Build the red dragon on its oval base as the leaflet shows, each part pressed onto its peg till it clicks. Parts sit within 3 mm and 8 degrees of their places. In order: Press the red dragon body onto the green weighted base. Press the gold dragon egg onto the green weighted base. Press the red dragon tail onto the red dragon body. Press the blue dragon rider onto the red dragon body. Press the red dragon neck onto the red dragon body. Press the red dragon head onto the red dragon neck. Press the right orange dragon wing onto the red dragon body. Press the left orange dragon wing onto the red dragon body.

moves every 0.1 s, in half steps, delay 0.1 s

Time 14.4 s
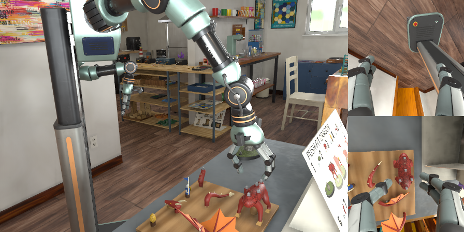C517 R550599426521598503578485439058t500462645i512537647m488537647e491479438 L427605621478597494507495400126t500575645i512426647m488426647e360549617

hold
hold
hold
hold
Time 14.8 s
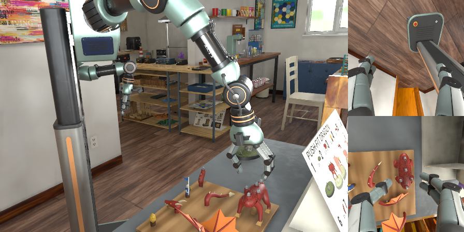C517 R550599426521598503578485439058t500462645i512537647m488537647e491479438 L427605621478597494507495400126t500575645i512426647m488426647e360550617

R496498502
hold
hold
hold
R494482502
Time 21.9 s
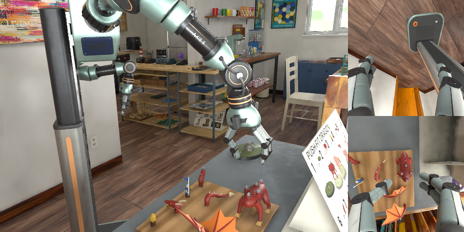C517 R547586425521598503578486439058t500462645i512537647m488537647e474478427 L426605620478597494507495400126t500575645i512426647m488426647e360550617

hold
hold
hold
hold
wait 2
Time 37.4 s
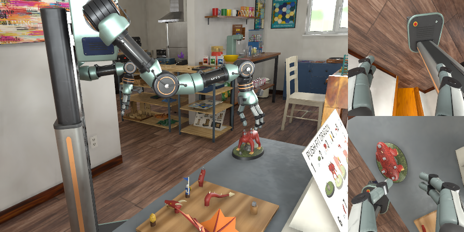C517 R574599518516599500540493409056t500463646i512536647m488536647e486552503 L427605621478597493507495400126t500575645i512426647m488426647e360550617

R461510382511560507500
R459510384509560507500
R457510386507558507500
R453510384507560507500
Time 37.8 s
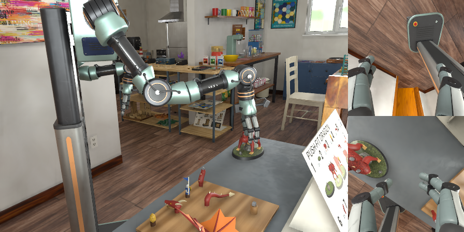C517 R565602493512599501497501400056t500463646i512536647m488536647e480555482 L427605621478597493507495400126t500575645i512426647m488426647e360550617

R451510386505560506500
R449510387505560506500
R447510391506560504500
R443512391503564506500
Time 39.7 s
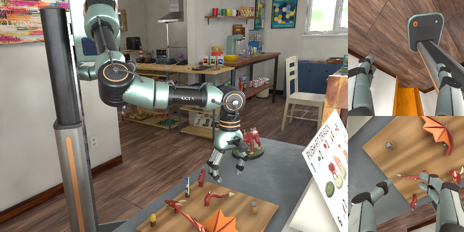C517 R536609440499600500408499461056t500463646i512536647m488536647e458537438 L427605621478597494507495400126t500575645i512426647m488426647e360550617

hold
B501501497
B503504487
R500498502 B506509473
B510513459
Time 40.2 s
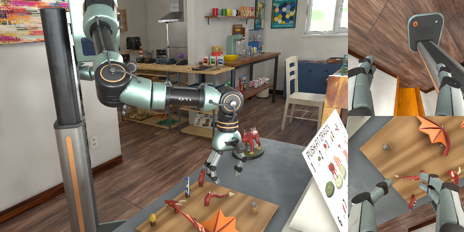C517 R532610437499600500406499465056t500463646i512536647m488536647e454537438 L430605621478597495503495400126t500575645i512426647m488426647e364550621

B513517447
B516520437
B518522430
B519522426
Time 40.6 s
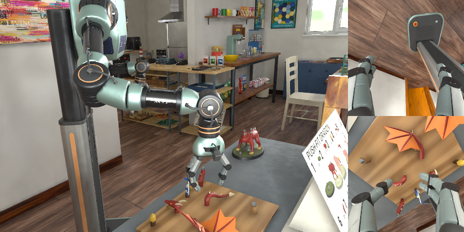C517 R514609426499600500402499483056t500463646i512536647m488536647e438537441 L447605626477597499485495401126t500575645i512426647m488426647e382550637

B519522427
B518521429
B516520434
B513517445
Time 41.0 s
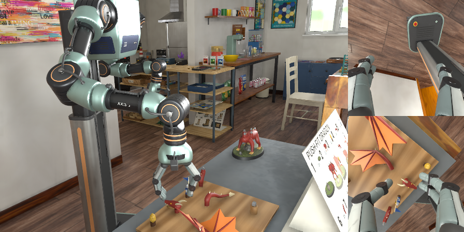C517 R491609417499600500400499504056t500463646i512536647m488536647e419537447 L468605626477597503465495407126t500575645i512426647m488426647e406550651

B511514456
B508510468
B504505483
hold
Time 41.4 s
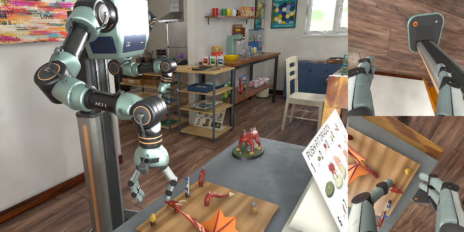C517 R480609415499600500401499514056t500463646i512536647m488536647e411537452 L478605625477597506456495410126t500575645i512426647m488426647e419550656

hold
hold
hold
hold
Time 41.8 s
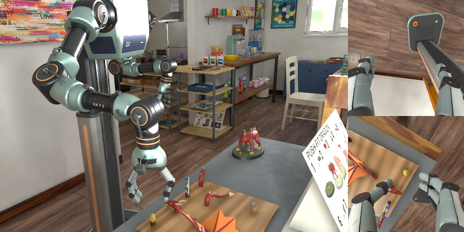C517 R480609414499600500401499514056t500463646i512536647m488536647e411537452 L477605625478597506456495410126t500575645i512426647m488426647e418550656

hold
R502510502t500509500i500491500m500491500
R502522504t500512500i500488500m500488500
R502524504t500512500i500487500m500487500
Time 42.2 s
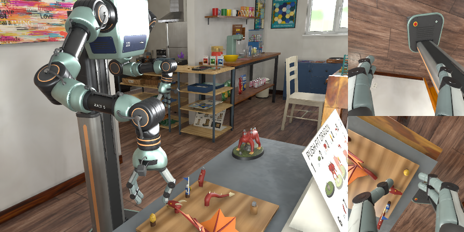C517 R480612415499600500401499514043t500469646i512530647m488530647e412539453 L477605625478597506456495410126t500575645i512426647m488426647e418550656

R502518504498498500500t500503499i500497499m500497499
R502512504t500512496i500491497m500491497
R500506502t500502499i500498499m500498499
Rt500511497i500491498m500491498
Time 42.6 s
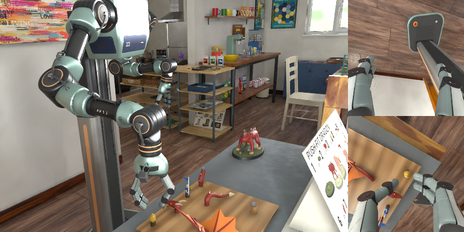C517 R481615415499600500401499513023t500480643i512521645m488520645e414541455 L477605625478597506456495410126t500575645i512426647m488426647e419550656

Rt500516494i500487496m500487496
Rt500500501i500500501m500500501
Rt500504500i500496500m500496500
Rt500489505i500507503m500507503
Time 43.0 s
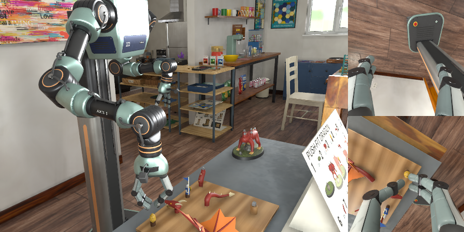C517 R480615415499600500401499513012t500486643i512515645m488515645e414541455 L477605625478597506456495410126t500575645i512426647m488426647e419550656

Rt500493503i500505502m500505502
hold
hold
hold
R500498502
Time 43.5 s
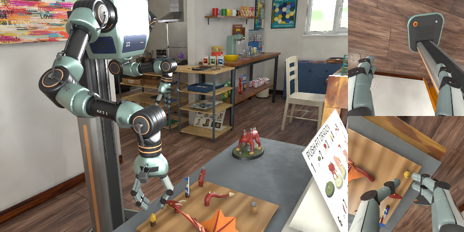C517 R480615415499600500401499513023t500479645i512520647m488520647e414541455 L477605625478597506456495410126t500575645i512426647m488426647e419550656

R500508502500500498500
R498524504
R496536504
R498542502
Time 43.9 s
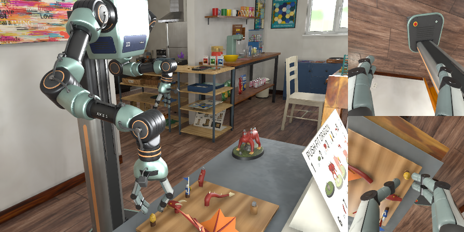C517 R480620415500600500401500513023t500479646i512520647m488520647e415543456 L477605625478597506456495410126t500575645i512426647m488426647e419550656

R500540502
R500536502
R500524502
R498514502
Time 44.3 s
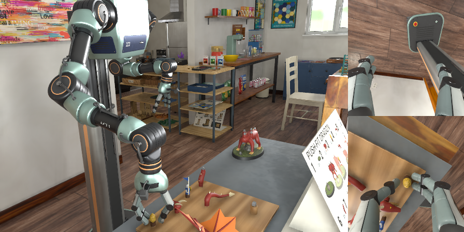C517 R480628415500600500401500513023t500479646i512520647m488520647e418547460 L477605625478597506456495410126t500575645i512426647m488426647e419550656

R498504502
R500500502
hold
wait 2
Rt500505500i500495500m500495500
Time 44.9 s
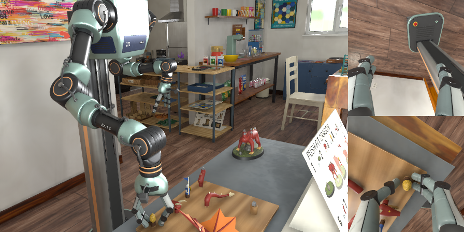C517 R480629415500600500401500513023t500479646i512520647m488520647e419547460 L477605625478597506456495410126t500575645i512426647m488426647e419550656

hold
Rt500505500i500495500m500495500
Rt500505500i500495500m500495500
Rt500505500i500495500m500495500
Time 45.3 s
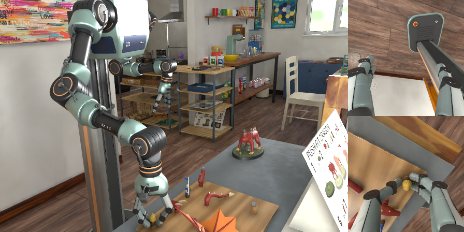C517 R480629415500600500401500513012t500485646i512514647m488514647e419547460 L477605625478597506456495410126t500575645i512426647m488426647e419550656

Rt500505500i500495500m500495500
Rt500503500i500494500m500494500
Rt500500499i500500499m500494500
Rt500500499i500500499m500497499
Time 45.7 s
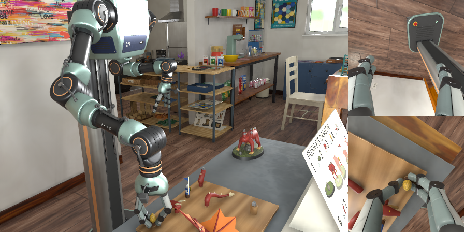C517 R480629415500600500401500513006t500487646i512512648m488509647e419547460 L477605625478597506456495410126t500575645i512426647m488426647e419550656

Rt500510496i500492497m500495497
Rt500517493i500487495m500491495
Rt500517493i500486495m500490495
R498492502m500490495
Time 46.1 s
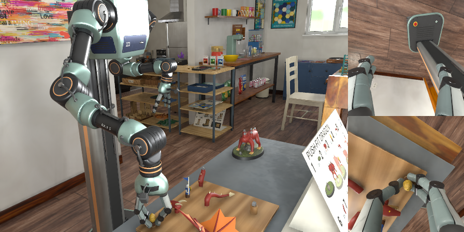C517 R480629415500600500401500513002t500490645i512510647m488508646e419547460 L477605625478597506456495410126t500575645i512426647m488426647e419550656

R498480502
R498466502
R498454502
R498442502
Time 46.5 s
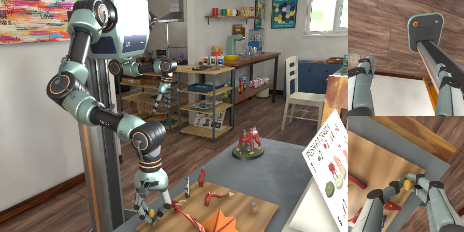C517 R480623415500600500401500513002t500490645i512511647m488507646e416545458 L477605625478597506456495410126t500575645i512426647m488426647e419550656

R500434502
R502440504500490500500
R507460509502472500500
R513478515502454500500
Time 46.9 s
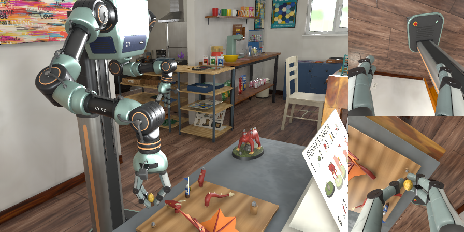C517 R481612416500600500400500503002t500490645i512511647m488507646e412539453 L477605625478597506456495410126t500575645i512426647m488426647e419550656

R518486522502440500500
R520488524500430500500
R520490524500428500500
R520492524500430500500t500516492i500485494m500489495
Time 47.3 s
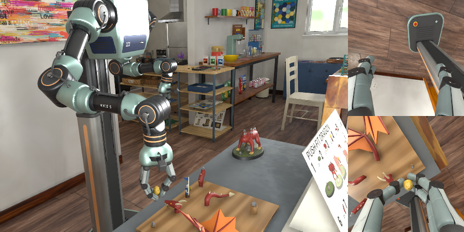C517 R485609420500600500410500456002t500490645i512511647m488507646e414541454 L477605625478597506456495410126t500575645i512426647m488426647e419550656

R522494526502428500500t500515493i500487494m500490496
R522492526502426500500t500514494
R522492526500428498500t500516492i500486494m500489495
R524494526500426498500t500518491i500484493m500487494
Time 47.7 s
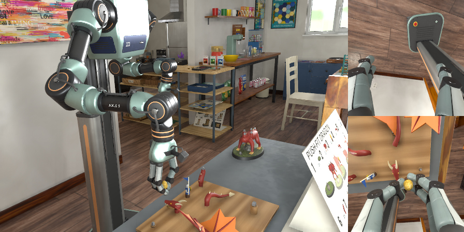C517 R490608425500600501446501416001t500490645i512510647m488507646e418544457 L477605625478597506456495410126t500575645i512426647m488426647e418550656

R524494526500426500500t500520489i500482492m500485493
R524492526500428500500m500486493
R524492526500430498500t500516492i500484493m500490496
R526492528502426498500t500512494i500486494m500495498
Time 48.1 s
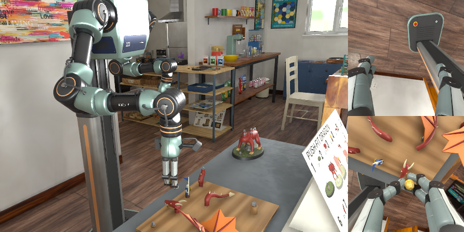C517 R496607431500600501497501400000t500492644i512511647m488503644e422548461 L477605625478597506456495410126t500575645i512426647m488426647e418550656

R524494528502426500500t500514493i500485493m500494497
R524494528500428500500t500513493
R526494528500428498500t500515492i500484492m500493496
R526492528500428498500t500514493i500485493m500494497
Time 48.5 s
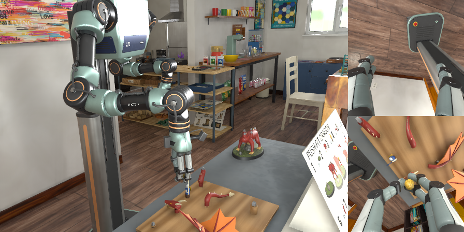C517 R501606436499600502550502413000t500492644i512512647m488503644e428552465 L477605625478597506456495410126t500575645i512426647m488426647e418550656

R526492530500426500500t500513494i500485494
R526492530500428500500t500515492i500484493m500493496
R528492530500428498500t500517491i500482492m500491496
R526494530500428498500t500516492i500483493m500493497
